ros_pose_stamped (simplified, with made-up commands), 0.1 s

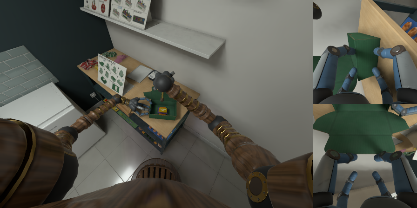R 681 3 333, 76 -1 -65, 47 70 54, 74, tips 0 -44 177, 45 6 177, 0 50 179, -50 0 179. L 610 122 59, -2 -93 -37, -70 27 -66, 81, tips 0 50 179, 50 -1 179, 0 -51 179, -50 0 179. Base. Head 5 55. Camera 104 8 862, 57 5 -82, 9 -100 0
right_pose: {position: {x: 0.6812, y: 0.0031, z: 0.3331}, orientation: {x: 0.353, y: 0.836, z: 0.160, w: 0.389}}
right_gripper: {position: 0.0738}
right_thumb: {thumb_x: 0.0000, thumb_y: -0.0438, thumb_z: 0.1768}
right_index: {index_x: 0.0451, index_y: 0.0058, index_z: 0.1769}
right_middle: {middle_x: -0.0001, middle_y: 0.0497, middle_z: 0.1787}
right_ring: {ring_x: -0.0498, ring_y: -0.0002, ring_z: 0.1789}
left_pose: {position: {x: 0.6096, y: 0.1225, z: 0.0586}, orientation: {x: 0.308, y: -0.768, z: 0.518, w: 0.218}}
left_gripper: {position: 0.0813}
left_thumb: {thumb_x: 0.0000, thumb_y: 0.0498, thumb_z: 0.1790}
left_index: {index_x: 0.0504, index_y: -0.0014, index_z: 0.1790}
left_middle: {middle_x: 0.0004, middle_y: -0.0511, middle_z: 0.1789}
left_ring: {ring_x: -0.0496, ring_y: -0.0002, ring_z: 0.1788}
base: {forward: 0.0000, left: 0.0000, turn_left: 0.000}
head: {pan: 0.086, tilt: 0.959}

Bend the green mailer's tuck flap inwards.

right_pose: {position: {x: 0.6737, y: 0.0045, z: 0.3152}, orientation: {x: 0.356, y: 0.834, z: 0.157, w: 0.392}}
right_gripper: {position: 0.0851}
right_thumb: {thumb_x: 0.0000, thumb_y: -0.0554, thumb_z: 0.1798}
right_index: {index_x: 0.0547, index_y: -0.0038, index_z: 0.1799}
right_ring: {ring_x: -0.0498, ring_y: -0.0002, ring_z: 0.1788}
left_pose: {position: {x: 0.6102, y: 0.1221, z: 0.0563}, orientation: {x: 0.308, y: -0.769, z: 0.515, w: 0.218}}
left_gripper: {position: 0.0783}
left_thumb: {thumb_x: 0.0000, thumb_y: 0.0496, thumb_z: 0.1789}
left_index: {index_x: 0.0490, index_y: 0.0015, index_z: 0.1790}
left_middle: {middle_x: -0.0010, middle_y: -0.0482, middle_z: 0.1783}
left_ring: {ring_x: -0.0501, ring_y: -0.0002, ring_z: 0.1791}
base: {forward: 0.0000, left: 0.0001, turn_left: 0.000}
